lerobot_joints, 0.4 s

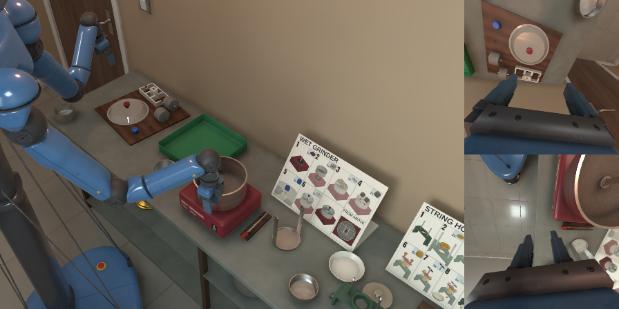R joints 6 24 88 0 -111 41, 567 -268 1038, 0 0 -100, 73 68 0, 36. L joints 61 24 105 0 -113 -31, 332 666 1136, 14 24 -96, -50 85 14, 94. Torso joints 832. Base. Camera 307 -1271 2278, 23 68 -69, 95 -32 0
{"right_j1.pos": 6.2, "right_j2.pos": 23.9, "right_j3.pos": 87.6, "right_j4.pos": -0.1, "right_j5.pos": -111.3, "right_j6.pos": 41.0, "right_grip.pos": 39, "left_j1.pos": 60.6, "left_j2.pos": 24.3, "left_j3.pos": 104.6, "left_j4.pos": -0.1, "left_j5.pos": -112.8, "left_j6.pos": -31.2, "left_grip.pos": 100, "t1.pos": 832.2, "forward.pos": 0.0, "left.pos": 0.0, "turn_left.pos": 0.0}

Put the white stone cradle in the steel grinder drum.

{"right_j1.pos": 6.2, "right_j2.pos": 23.9, "right_j3.pos": 87.6, "right_j4.pos": -0.1, "right_j5.pos": -111.3, "right_j6.pos": 41.0, "right_grip.pos": 39, "left_j1.pos": 60.6, "left_j2.pos": 24.2, "left_j3.pos": 104.8, "left_j4.pos": -0.1, "left_j5.pos": -112.8, "left_j6.pos": -31.1, "left_grip.pos": 100, "t1.pos": 832.2, "forward.pos": -3.7, "left.pos": 35.4, "turn_left.pos": -10.8}
